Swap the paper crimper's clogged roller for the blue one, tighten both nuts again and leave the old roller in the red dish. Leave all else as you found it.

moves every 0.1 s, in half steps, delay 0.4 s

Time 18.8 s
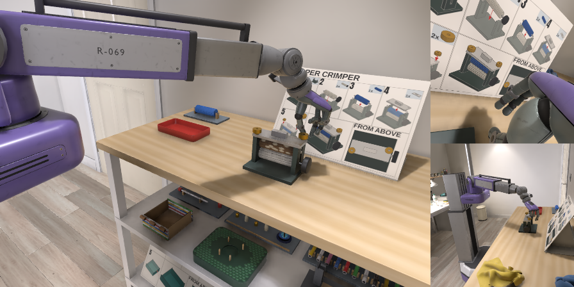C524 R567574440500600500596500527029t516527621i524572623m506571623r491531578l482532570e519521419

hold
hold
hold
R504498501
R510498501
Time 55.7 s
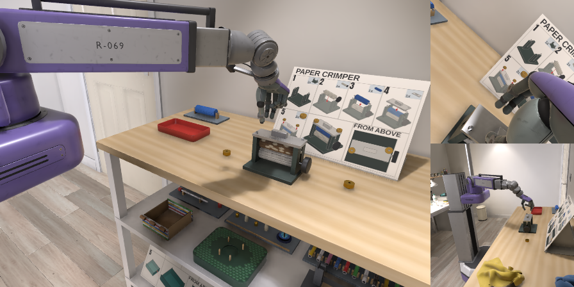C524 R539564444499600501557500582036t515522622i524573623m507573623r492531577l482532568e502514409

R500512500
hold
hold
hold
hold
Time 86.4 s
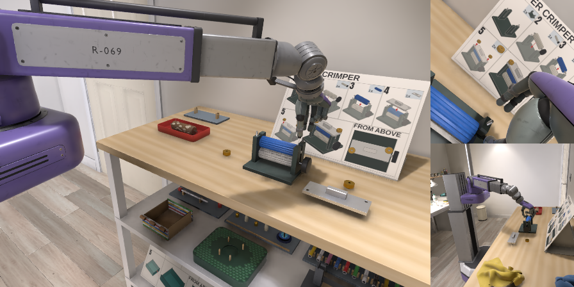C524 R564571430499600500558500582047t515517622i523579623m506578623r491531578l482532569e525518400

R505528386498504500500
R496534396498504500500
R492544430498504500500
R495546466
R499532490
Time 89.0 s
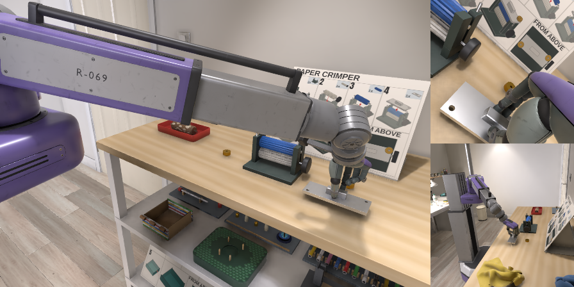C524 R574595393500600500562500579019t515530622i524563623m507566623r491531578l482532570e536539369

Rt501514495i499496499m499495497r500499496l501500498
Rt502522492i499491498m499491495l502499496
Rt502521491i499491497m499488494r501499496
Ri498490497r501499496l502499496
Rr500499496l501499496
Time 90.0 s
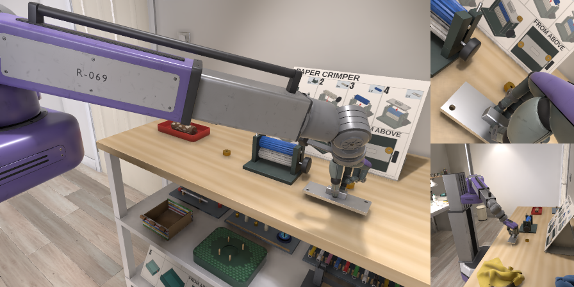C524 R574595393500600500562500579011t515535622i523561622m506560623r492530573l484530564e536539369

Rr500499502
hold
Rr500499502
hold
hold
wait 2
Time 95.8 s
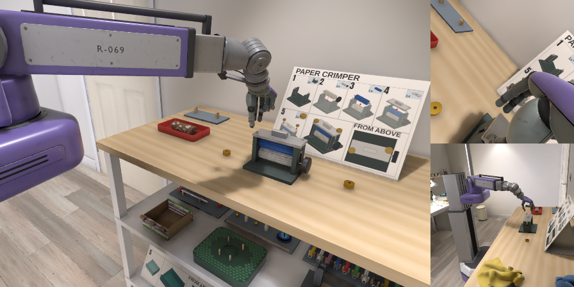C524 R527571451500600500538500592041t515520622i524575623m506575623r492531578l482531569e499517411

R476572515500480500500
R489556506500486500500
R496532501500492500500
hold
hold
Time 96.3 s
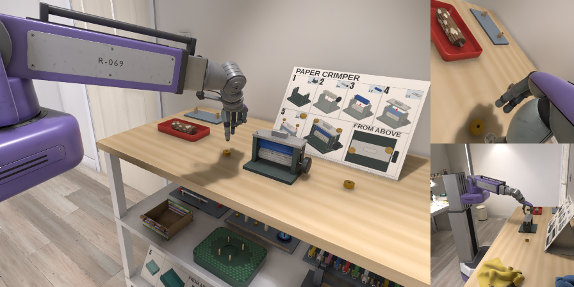C524 R510587461500600500518500598040t515520622i524575623m506575623r491531578l482532570e488529419

hold
R500518498t500501500i500497500m500499500
R502538498t501507499i499495500m500496499r500500498l500500499
R502544500502500502500t500502500i500498500m500497500r500500499l500500501
R502536500t500503499i500498499m500497499l500500501
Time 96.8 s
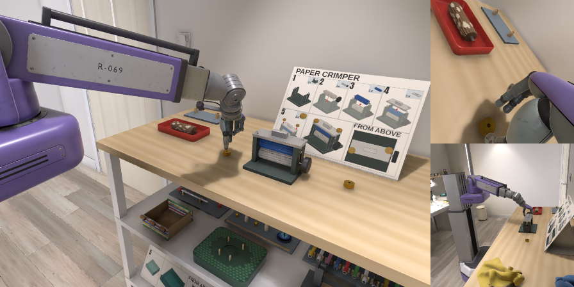C524 R509593461500600500513500599040t515520622i524575623m506575623r491531578l482532570e489536420

R500520500500500500500t500499500i500501500m500499500
hold
hold
hold
Rt500501500i500496500m500498500
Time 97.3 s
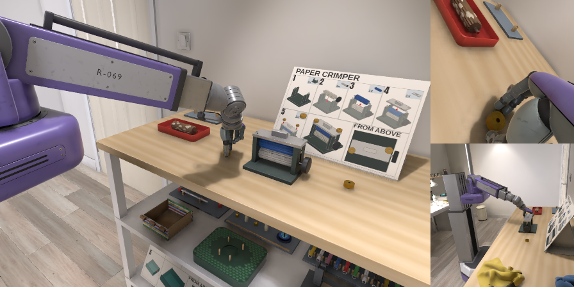C524 R510601461499600500513500599032t515524621i524571623m506572623r491532578l482532570e490542420

Rt500504500i500493500m500495500
Rt500508500i500493500m500495500
Rt500504500i500494499m500495500
Rt500499500i500497500
Rt500504499i499495499m500498499r500499499l501500500
Rt501511497i499493499m500496498r500499496l501500497
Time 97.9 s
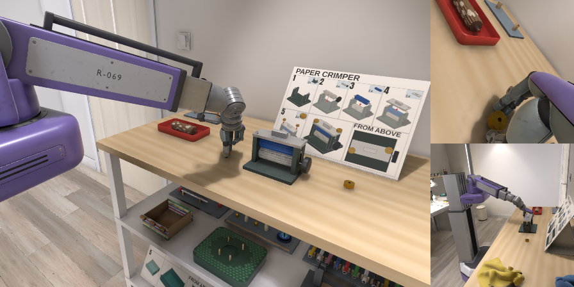C524 R509601461500600500513500599027t515526622i524567623m506568623r491532578l482532570e490543420

Rt502516495i499492498m500495497l502499496
R500494498r500499496l502499496
R500468498i499490498m499494498r500499496l502499496
R502436498r500499496l501499496
R509406491500494500500r500499496l501499496
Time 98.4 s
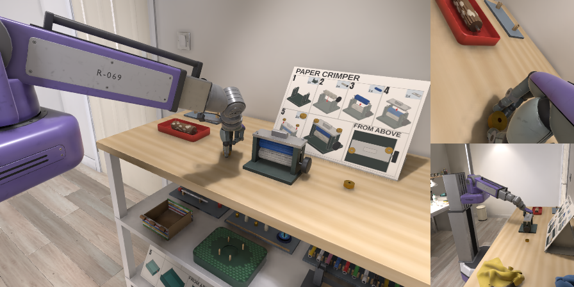C524 R509601461500600500513500599022t515528622i524564623m506564622r492531576l482532568e490543420

R524388483500486500500i498491498r500499496l501500497
R546394465500468500500i498492498r500499496l501500497
R562414455500448500500t502515495r500499496
R564434455500424502500r500499496l500500498
R557448462500406502500
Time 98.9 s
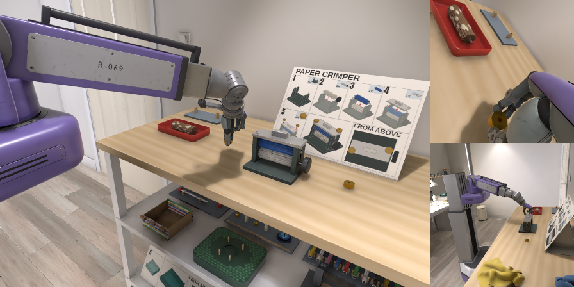C524 R511588460500600500511500599020t515528621i524563623m506564622r492529571l484530562e490534419

R548456467500392500500r500500497l500501499
R542462470500386500500
R537474473500382502500
R531490478498388502500r500500497
R520518487498416502500
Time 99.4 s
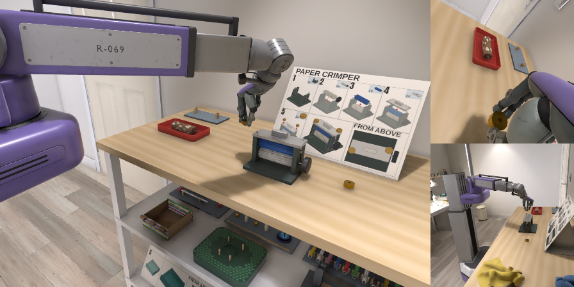C524 R524569451500600500455500589020t515528621i524563623m506564622r492528567l483530558e514518416

R509538495498448502500
R502534498498476500500
hold
hold
hold
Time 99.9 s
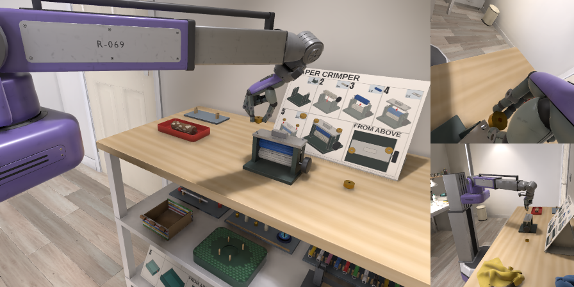C524 R531567446500600501403500525020t515528621i524563623m506564622r492528564l483531557e536515430

R496504499500494500500
R494508499500490500500
R496510499500490500500
R498508498
R500508498
R500506500500502500500
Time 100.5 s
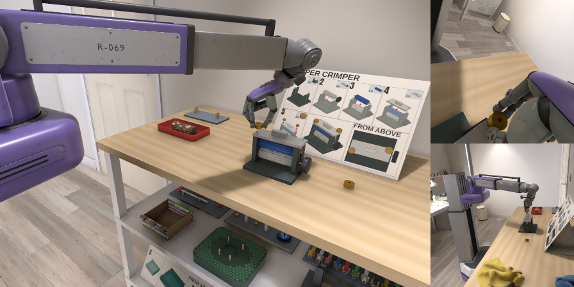C524 R531571445500600500402500517020t515528621i524563623m506564622r492528564l483531557e537519433

R500504500500514500500t501515496m501496499r499501498
R498500498500532500500
R498500498500566500500
R498500500500598500500
R498500500500616500500
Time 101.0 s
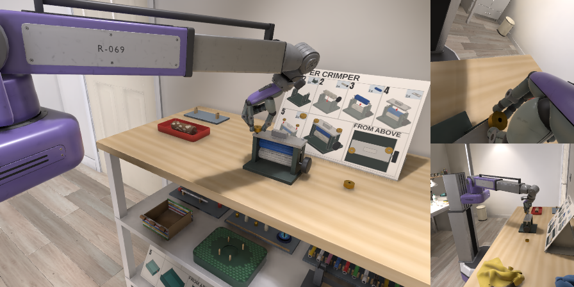C524 R531574445500600500401500513020t515528621i524563623m506564622r492528564l483531557e537521434

R498500500502622500500
R500500500502624498500
R500498500502622498500t504515495m499495498
R500498500500622498500
R500500500500622498500
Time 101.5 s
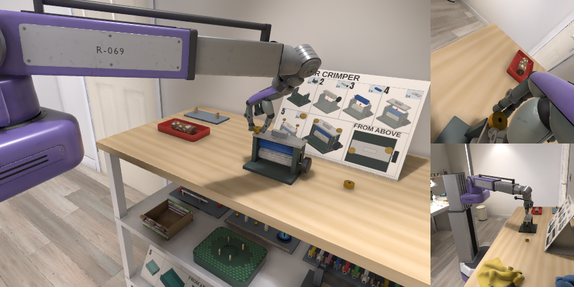C524 R531574446500600499426500568021t514528622i524563623m507564622r492529564l483531556e531521420

R500500498500622498500
R498498498501622496500
R498498498499618496500
R498498500499610496500
R500498500499578496500i498490497m500494498
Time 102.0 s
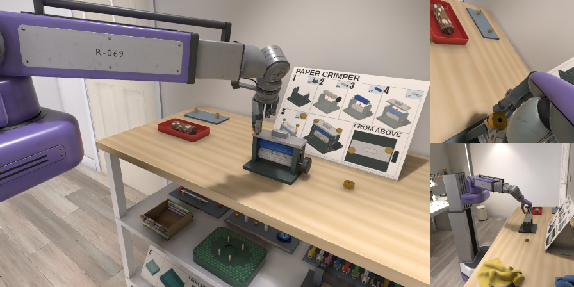C524 R531574446499600499521501598020t515528622i524563623m506564622r492529564l483531556e507521409

hold
R500498500500510498500
hold
hold
R500498498t502509497i499494499m500497499r500500499
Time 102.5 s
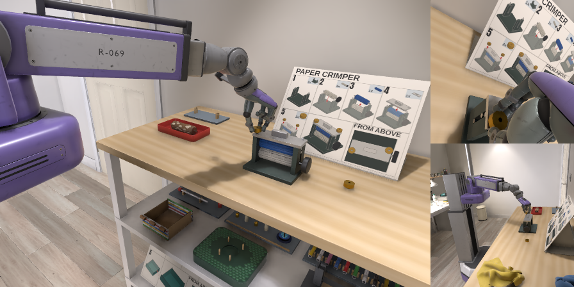C524 R531574446499600500591501542020t515529621i524564623m506565622r492529564l483531556e487520417

R498498498500498500500t500502500i500499500m500499500r500500499l500500501
Rt500499500i500501500m500501500r499500500l499500500
R500498498500490500500r499500500l501500500
R500500498500462500500t500499500m500501500r500500499l501500500
R500498498500438500500t500499500i500501500r501500500
R500498498500450500500t500497500i500503500m500503500
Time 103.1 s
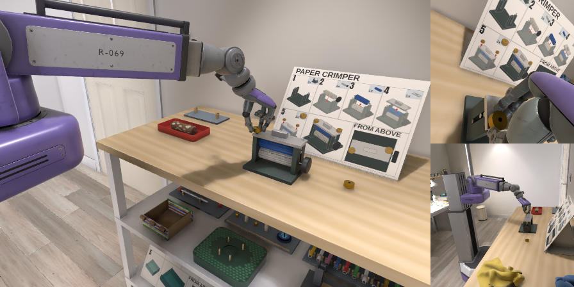C524 R531574446500600500592500539022t515528622i524565623m506565623r492529564l483531557e486520418

R500498500502476500500m500504500
Ri500503500r499500502l500500502
Rr499501505l500500505
Ri500502500r499501505l500499507
Rl500501507
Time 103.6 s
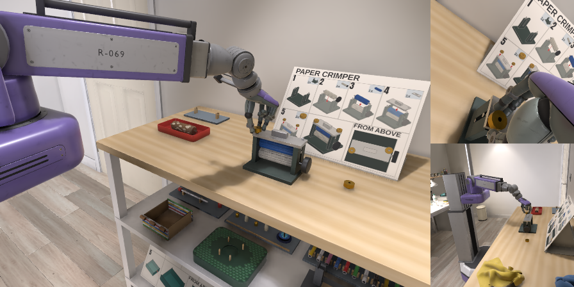C524 R531574445500600500576500565028t515525622i524568623m506568623r492529565l483531556e490520413

Rr500501503
R502500502r500501503l500501503
R505500507r500501503l500501502
R503500522r500501503l500501502
R503500536r500501503l500501502
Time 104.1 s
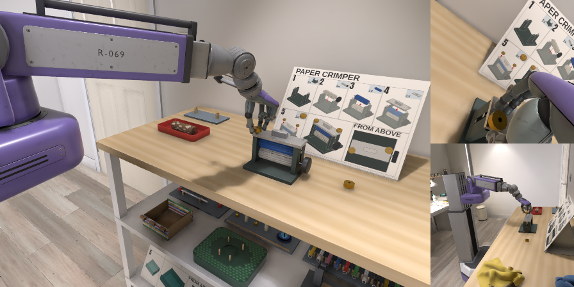C524 R531574446500600500575500566031t515524622i524571623m506570623r491530571l482531563e491521412

R514500541r500500503l500501505
R529498534t501506500
R541500517500500500500t500509499l500500502
R544500496t497511499l500500501
R533500473t494508498
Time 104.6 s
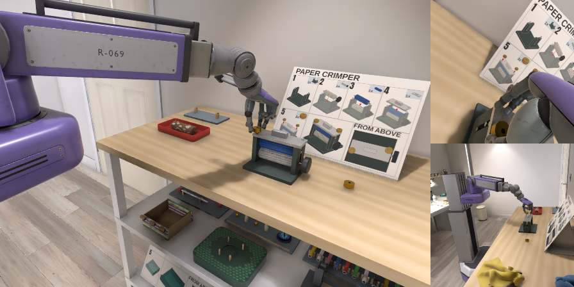C524 R532574450500600500575500566038t514518622i524571623m506570623r492531576l482532567e492521416

R517500459t492503499
R494500456t493498500
R475500463t494494501
R461500481t498491502
R456500500t501489503
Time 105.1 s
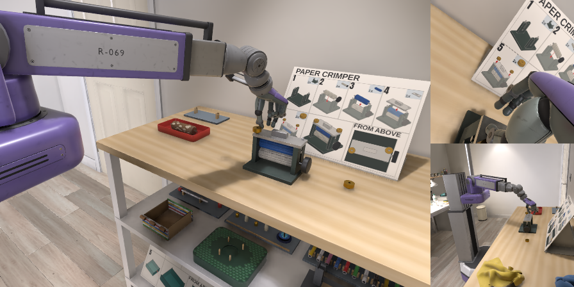C524 R540574452499600500575500566024t518532620i524571623m506570623r492531578l482532570e499521419

R465500521t504490503
R481500537t509494502
R506500542t510499501
R527500535t509505500
R539500517500500500500t506510499
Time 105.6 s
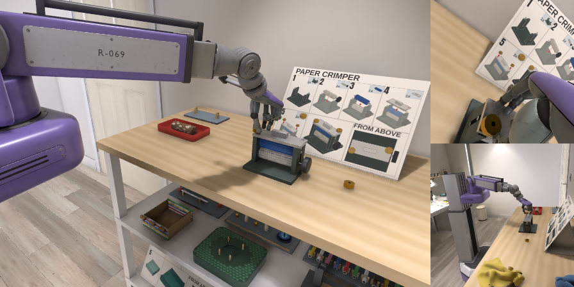C524 R533574446500600500575500566033t506523622i524571623m506570623r492531578l482532570e494521413

R542500496t501512498
R533498475t496511498
R519498461t493507498
R496500454t491501500
R474502461t490495501
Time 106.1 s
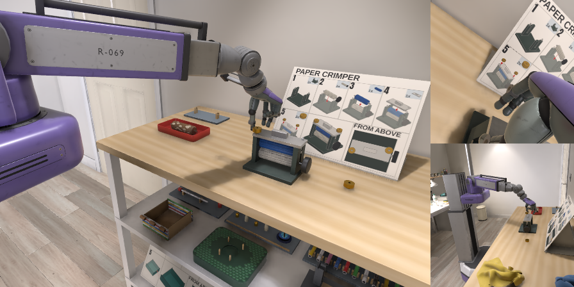C524 R536574454499600500575501566038t523518623i524571623m506570623r492531578l482532570e496521420

R459502479t492490503
R455502498t496484504
R465502521t501482504
R479500537t509486503
R504500542t512495502
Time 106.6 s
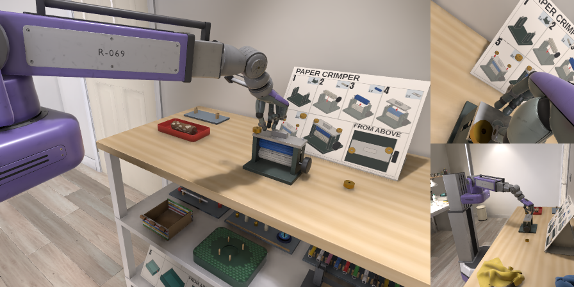C524 R538574446500600500575500566017t513538618i524571623m506570623r492531578l482532570e498521414

R525500535t511503501
R539500517t507508500
R542500496t502512499
R535500473t497513499
R525500458t494511499
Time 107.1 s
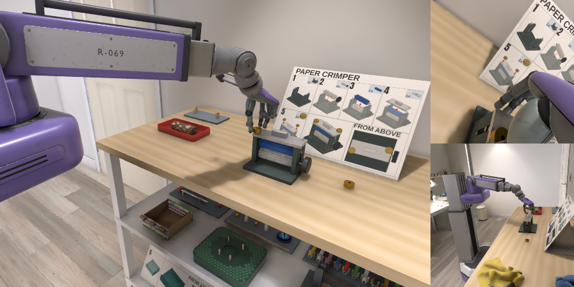C524 R533574452500600500575501566045t514511623i524571623m506570623r492531578l482532570e493521418

R507500449t488505499
R485502452t489497500
R456502472t490493501
R439500496500498500500t495493501
R452500507t500495501
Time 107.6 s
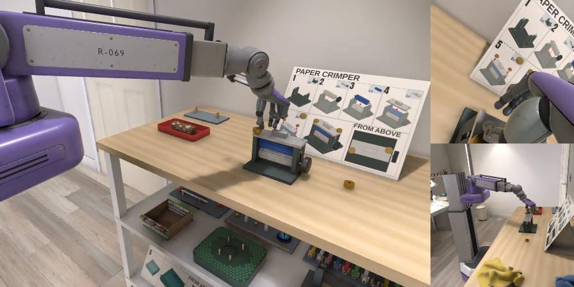C524 R541574449499600500575500566023t523532620i524571623m506570623r492531578l482532570e500521417

R478500503500500500500t504497501
Rt503499501
hold
R500498500
hold
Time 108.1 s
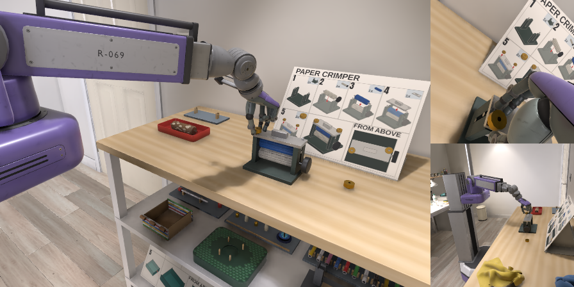C524 R531575445500600500575500566032t513524622i524571623m506570623r492531578l482532570e491521412

hold
R502498502
R505498507
R505498524
R503498538
R514498541
R527500535t502507498
R539500517t500510498
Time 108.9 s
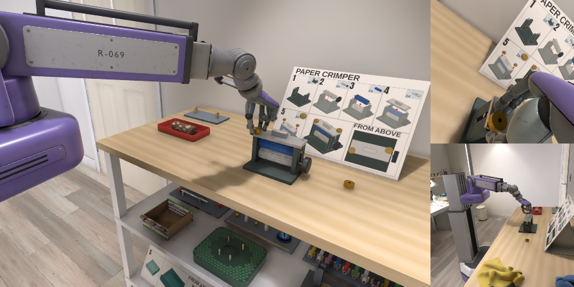C524 R531575446500600500575500566032t515524622i524571623m506570623r492531578l482532570e491521413

R544500496t497511498
R535500473t495509498
R517500459t493503499
R492500457t495499500
R473500465t497495501
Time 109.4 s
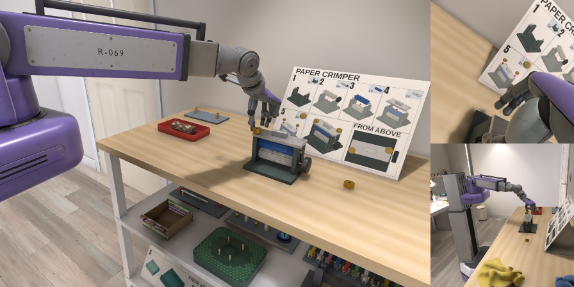C524 R535575454499600500575501566035t520520622i524571623m506570623r492531578l482532570e496521420

R459500479t499493502
R453500498t501490503
R457500524t504490503
R472500544t508494502
R503500552t508499500
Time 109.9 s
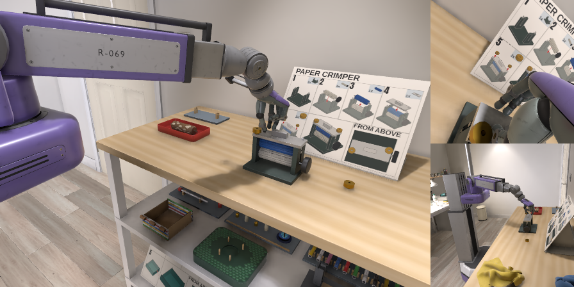C524 R538574447500600500575500566022t512534619i524571623m506570623r492531578l482532570e498521414

R535500546t504501500
R553500521t501503499
R558498494t499503500
R541498464
R521498447t498501500
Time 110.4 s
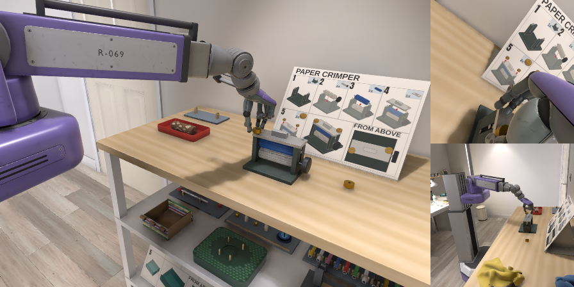C524 R531575452500600500575500566035t515521623i524571623m506570623r492531578l482532570e492521418

R494498444
R474498455
R449500479
R435502499
R452502507
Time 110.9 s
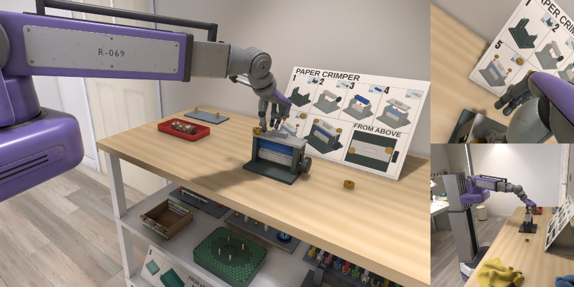C524 R542575450499600500575500566032t515524622i524571623m506570623r492531578l482532570e502521417

R480500505t501500500
hold
hold
hold
R500498500500488500500
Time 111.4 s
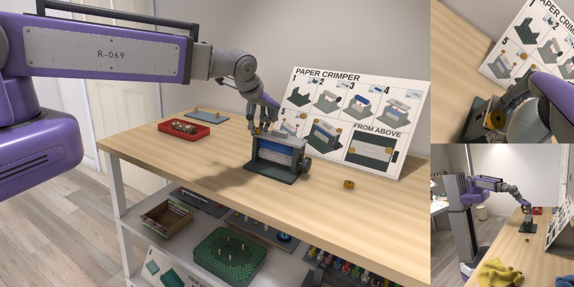C524 R531575445500600500575500566032t514524622i524571623m506571623r492531578l482532570e491521412

R500498500500470500500
R500498498500440500500
R500500498500414500500
R500498500500398502500
R502498500502394502500
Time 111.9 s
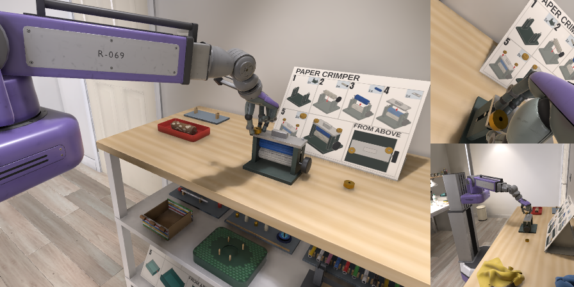C524 R531575445500600500573500568032t515524622i524571623m506571623r492531578l482532570e491521412

R502498500502394502500
R500500498502392502500
R500498498500394502500
R500498498500394502500
R500498500498392502500
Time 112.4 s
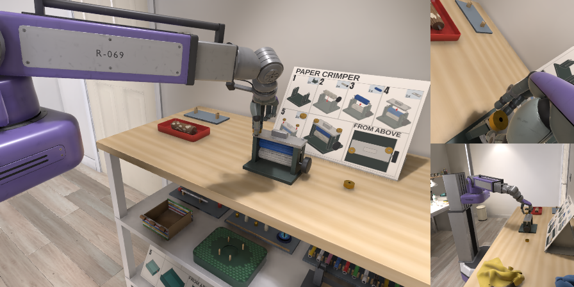C524 R531575446500600499512501599032t515524622i524571623m506571623r492531578l482532570e508521408

R502498500498392502500
R502498500498392502500
R500498500498400502500
R498498500498434502500
R498498500498472500500
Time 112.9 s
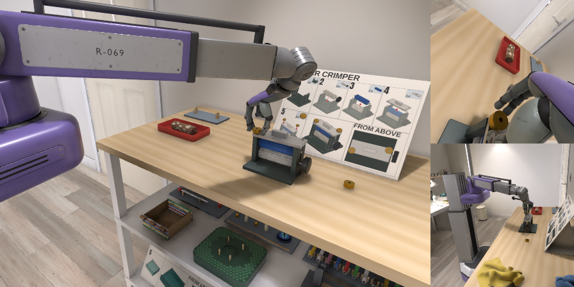C524 R531575445501600500429500570032t515524622i524571623m506571623r492531578l482532570e530522418

R498500498498494500500
hold
hold
hold
R500498500t500502500i500498500m500499500
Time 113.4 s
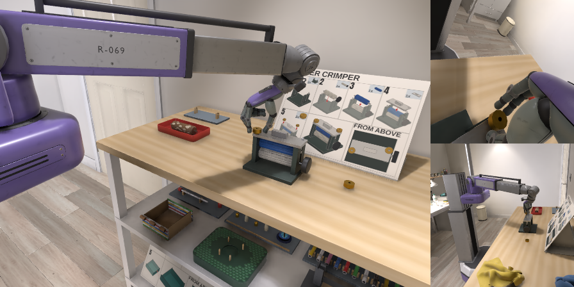C524 R531575446500600501401500512032t515524622i524571623m506571623r492531578l482532570e537522434

Rt500505500i500495500m500496500
Rt500505500m500496500
R498498498500502500500t500505500i500495500m500496500
R498498498500504500500t500499500i499496500m500496500
R498498498500512500500t501505498i499497499m500499499
R500498498500548498500t502515495i499494498m500495498r500499497l501500498
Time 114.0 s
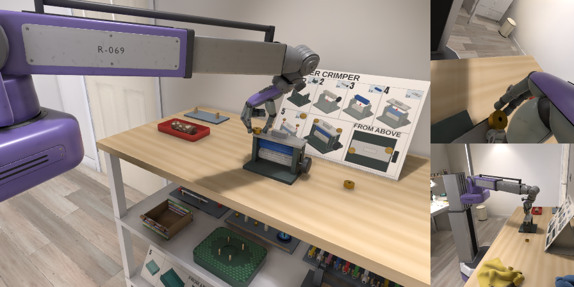C524 R531575446500600500401500511028t515526622i524569623m506569623r492531578l482532570e537522435

R500500498500588498500t503521493i499491498m500493497r500499496l502499496
R498498498500612500500t502517495i499492498r500499496
R498498498502618500500t502518494i498491498m500492497r500499496l502499496
R498498500502618500500t503520492i498490497m500491496r500499496l501499496
R498498500502620498500t504521492i498489497r500499496l501499496
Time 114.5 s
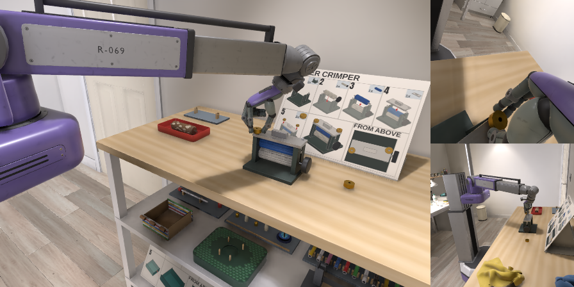C524 R531575446500600500403500524022t515529622i524565623m506565622r492531578l482532570e537522431

R498498500502620498500r500499496l501499496
R498498500502620498500r500499496l501500497
R498498500500618498500r500499496
R498498500500618498500r500499496l500501498
R498498500500616498500
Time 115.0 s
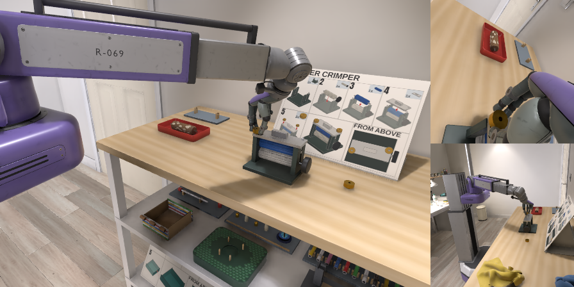C524 R531575445499600499466501594020t514530622i524564623m506564622r492529572l483530563e521522412

R498498500501610496500
R498498500499608496500r500500497l500500499
R498498500499608496500
R500498500497612496500
R500498502498614498500
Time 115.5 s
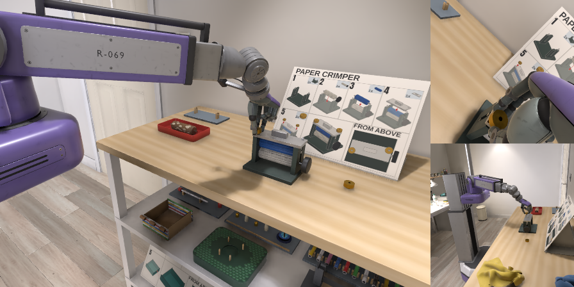C524 R531575445498600499562502579020t515530622i524565623m506565622r492528567l484531558e496521411

R500498500498618498500
R500498500498620498500
R502498500498620498500
R502498500496618499500
R502498500496618501500
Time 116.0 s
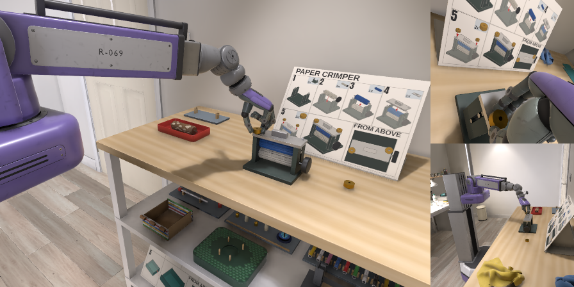C524 R531575445498600500600502497020t515530621i524565623m506565622r492528565l483531557e484521427

R500498500498618500500
R500498498498618500500
R500498498498620502500
R500498498498592502500
R502496498498546502500t508520492m499491497r500501498
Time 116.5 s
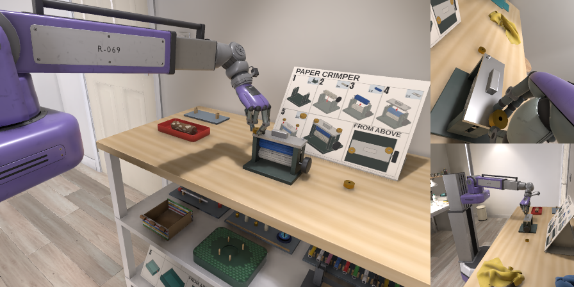C524 R531575446500600501550500414020t514530621i524565623m506565622r492528565l483531557e495522450

Rt511520492
R500498498500502502500
hold
Rt507514495i498492498m500493497
Rt501504499i499498499m500498499r500500499
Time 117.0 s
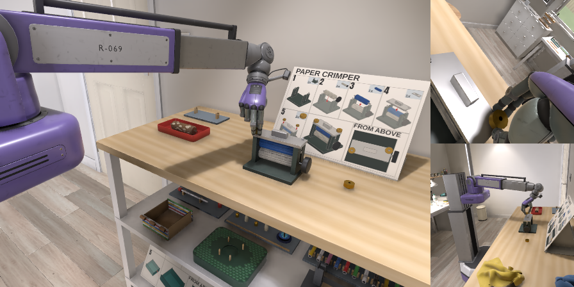C524 R531575446501600500473500404019t509531621i525564623m506565622r492528565l483531557e515522458

Rt498500500i500501500m500501500r500500501
Rt499500500r500500501
R498492498500498500500t499500500i500501500m500501500r500500499
R498472498500488500500t500500499i500501500m500501500r500500499
R503452492500472500500t500497499i500503500m500503500
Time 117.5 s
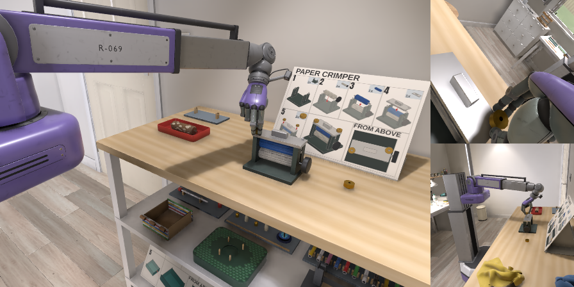C524 R531575446500600500472500404021t512530621i525565623m506566622r493528564l483531556e516522458

R516452470500440500500t502492500i500507500m500507500r499500503l500500504
R531468445500412500500t503492500i499507500m500507500r499501506l500500508
R548496421500398500500t503495501i499505500l500500506
R562518405500394498500m500502501r499502508l499502509
R572530405502394498500
